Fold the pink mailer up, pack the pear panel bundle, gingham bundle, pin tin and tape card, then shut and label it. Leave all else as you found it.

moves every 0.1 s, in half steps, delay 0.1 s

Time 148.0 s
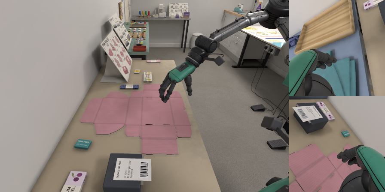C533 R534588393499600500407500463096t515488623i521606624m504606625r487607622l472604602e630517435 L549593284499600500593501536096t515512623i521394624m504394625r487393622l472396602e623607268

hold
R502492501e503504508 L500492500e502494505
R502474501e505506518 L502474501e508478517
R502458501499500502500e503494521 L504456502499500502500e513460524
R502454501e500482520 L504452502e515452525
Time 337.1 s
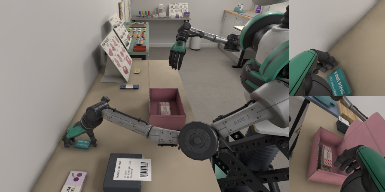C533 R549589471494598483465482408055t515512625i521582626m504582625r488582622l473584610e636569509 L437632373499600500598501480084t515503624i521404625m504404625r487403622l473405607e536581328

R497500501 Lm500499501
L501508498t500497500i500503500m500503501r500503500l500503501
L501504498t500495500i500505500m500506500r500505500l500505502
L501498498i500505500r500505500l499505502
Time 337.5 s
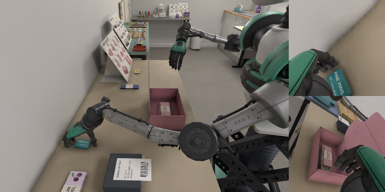C533 R549589471494598483465482408055t515512625i521582626m504582625r488582622l473584610e636569509 L437633374499600500598501480083t515503624i521405625m504405625r487404622l473406607e536581328

Lt500495500i500505500r500505500l499505501
Lt500495500i500505500m500505500r500505500l500504500
Lt500495500i500505500m500505500r500505500l500503500
Lt500495500i500505500m500505500r500505500l499499499
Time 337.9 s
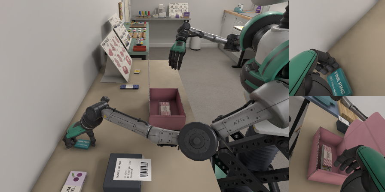C533 R548589471494598483465482408055t515512625i521582626m504582625r488582622l473584610e636569509 L437632373500600500598500479071t515496624i521411625m504410625r487410622l473415610e535581328

Lt500495500i500505500m500505500r500505500l499497498
Lt500495500i500505500m500505500r500505500l499496498
Lt500495500i500505500m500505500r500505500l499492498
Lt500495500i500505500m500505500r500505500
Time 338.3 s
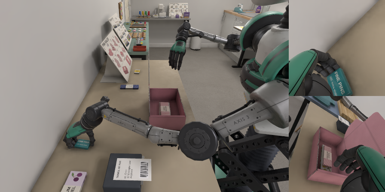C533 R548589471494598483465482408055t515512625i521582626m504582625r488582622l473584610e636569509 L437632373500600500598500480059t515491624i521417625m504417625r487417622l474418611e535581328

Lt500497500i500501500m500500501r500504500
L502494501500502500500t500490500i500504500m500501500r500501500
L502464501502514501500t501482498i500507499m500502499r500501500
L500430500504528502500t501481498i500508499m500504499r500502500
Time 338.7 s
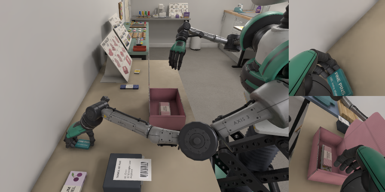C533 R548589471494598483465482408055t515512625i521582626m504582625r488582622l473584610e636569509 L437632373500600500598500479057t515490625i521418625m504418625r487420622l472410609e535581328

L499412497505536503500t500481498i500510499m500505499
L503412499505538503500m500506499
L508418497504538502500i499511499
L516426494504538502500r501503499e494476471
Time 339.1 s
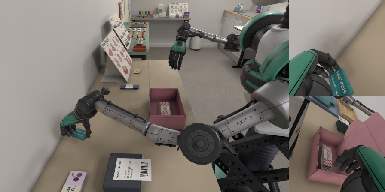C533 R548589471494598483465482408055t515512625i521582626m504582625r488582622l473584610e636569509 L437616373499600503590502457055t515488625i521418625m504418625r487420622l472410609e534577323

L531438490505538503500
L547452485504536502500
L563464479504536502500
L575476476504538502500
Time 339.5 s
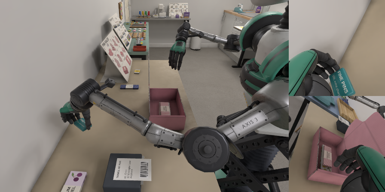C533 R548589471494598483465482408055t515512625i521582626m504582625r488582622l473584610e636569509 L443603372498600506575505434055t515488625i521418625m504418625r488423621l472410609e534574315

L583482475504538500500
L584484476504536500500
L584486476504536500500
L585486474504538500500
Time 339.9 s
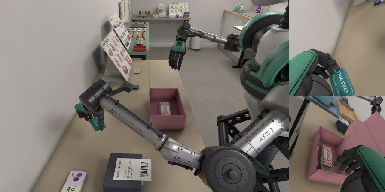C533 R548589471494598483465482408055t515512625i521582626m504582625r488582622l473584610e636569509 L460598367498600509554509416055t515488625i521418625m504418625r488423621l472410609e542576302

L585484474504538500500
L585484474503538499500
L584486476503538499500
L584486476504538500500
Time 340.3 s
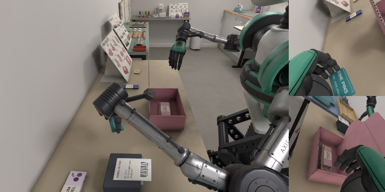C533 R548589471494598483465482408055t515512625i521582626m504582625r488582622l473584610e636569509 L478595361499599512529512405055t515488625i521418625m504418625r488423621l472410609e550576291

L587486475504536500500
L586486477502536501500e538482461
L582486486502538501500
L577486496503538499500
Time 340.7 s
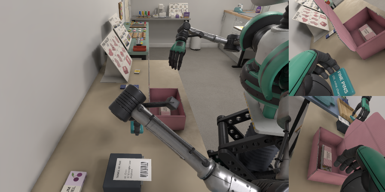C533 R548589471494598483465482408055t515512625i521582626m504582625r488582622l473584610e636569509 L496591356501599515502515401055t515488625i521418625m504418625r488423621l472410609e559574282

L566490524503538499500
L553492547503534499500
L530494539503522499500
hold
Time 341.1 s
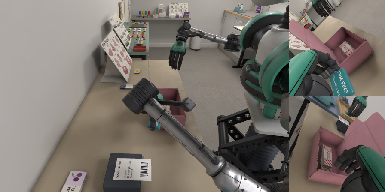C533 R549589471494598483465482408055t515512625i521582626m504582625r488582622l473584610e636569509 L511589360504599516475517405055t515488625i521418625m504418625r488423621l472410609e560574282

hold
hold
hold
hold
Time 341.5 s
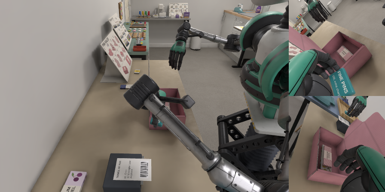C533 R548589471494598483465482408055t515512625i521582626m504582625r488582622l473584610e636569509 L512589362505598517472517406055t515488625i521418625m504418625r488423621l472410609e559575283

B499494507
B498483518
B497471531
B497462541
